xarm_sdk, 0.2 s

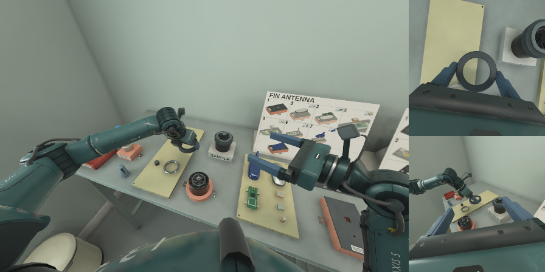R 390 -103 265, 58 79 -19, 81 -59 1, 110. L 533 157 101, 44 -11 -89, -24 -97 0, 87. Base. Camera 113 14 520, 75 12 -65, 16 -99 0
right.set_servo_cartesian([390.5, -103.0, 265.3, 176.6, -78.9, 57.0])
right.set_gripper_position(850)
left.set_servo_cartesian([533.4, 157.2, 100.5, 179.9, -26.8, -13.8])
left.set_gripper_position(671)
base.move(0.0, 0.0, 0.0)

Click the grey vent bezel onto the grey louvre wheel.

right.set_servo_cartesian([390.5, -103.1, 265.4, 176.6, -78.9, 57.0])
left.set_servo_cartesian([487.7, 133.5, 108.4, 179.9, -26.5, -13.8])
left.set_gripper_position(575)
